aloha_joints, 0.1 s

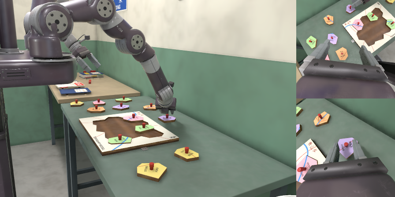R joints -10 72 44 31 108 35 40, 614 29 58, 48 63 -60, 79 -61 -1, 43. L joints 58 26 21 131 83 43 -8, 319 319 253, 55 -40 -73, -69 -71 -13, 94. Torso joints 836. Base. Camera -36 -1005 431, 45 86 -25, 89 -46 2
[1.021, 0.453, 0.360, 2.284, 1.453, 0.755, -0.131, 1.00, -0.169, 1.265, 0.769, 0.547, 1.883, 0.609, 0.695, 0.45, 0.836, 0.000, 0.000, 0.000]

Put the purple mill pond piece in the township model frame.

[1.021, 0.453, 0.361, 2.284, 1.453, 0.755, -0.132, 1.00, -0.192, 1.415, 0.636, 0.487, 1.847, 0.583, 0.763, 0.32, 0.836, 0.000, 0.000, 0.000]
